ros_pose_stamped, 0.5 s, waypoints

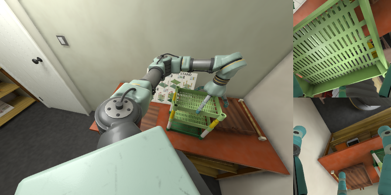R 430 -140 321, 0 0 -100, 0 100 0, 142, tips 0 -82 147, 71 41 147, -71 41 147. L 513 290 271, -1 0 -100, 78 -63 -1, 142, tips 0 99 135, 88 -50 134, -88 -50 134. Base. Head 67 46. Camera 58 76 699, 26 65 -72, 92 -38 0
right_pose: {position: {x: 0.4299, y: -0.1397, z: 0.3211}, orientation: {x: 0.000, y: -1.000, z: 0.000, w: 0.001}}
right_gripper: {position: 0.1421}
right_thumb: {thumb_x: 0.0000, thumb_y: -0.0818, thumb_z: 0.1467}
right_index: {index_x: 0.0707, index_y: 0.0408, index_z: 0.1467}
right_middle: {middle_x: -0.0707, middle_y: 0.0408, middle_z: 0.1467}
left_pose: {position: {x: 0.5135, y: 0.2902, z: 0.2715}, orientation: {x: -0.903, y: -0.429, z: 0.002, w: 0.002}}
left_gripper: {position: 0.1421}
left_thumb: {thumb_x: 0.0000, thumb_y: 0.0991, thumb_z: 0.1353}
left_index: {index_x: 0.0884, index_y: -0.0500, index_z: 0.1335}
left_middle: {middle_x: -0.0884, middle_y: -0.0501, middle_z: 0.1336}
base: {forward: 0.0000, left: 0.0000, turn_left: 0.000}
head: {pan: 1.178, tilt: 0.794}

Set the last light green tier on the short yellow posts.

right_pose: {position: {x: 0.4302, y: -0.1402, z: 0.3210}, orientation: {x: 0.000, y: -1.000, z: 0.000, w: 0.001}}
left_pose: {position: {x: 0.5122, y: 0.2915, z: 0.2564}, orientation: {x: -0.902, y: -0.433, z: -0.001, w: 0.001}}
left_thumb: {thumb_x: 0.0000, thumb_y: 0.0992, thumb_z: 0.1350}
left_index: {index_x: 0.0394, index_y: -0.0455, index_z: 0.1475}
left_middle: {middle_x: -0.0394, middle_y: -0.0452, middle_z: 0.1476}
base: {forward: -0.0003, left: 0.0002, turn_left: 0.000}
head: {pan: 1.175, tilt: 0.795}
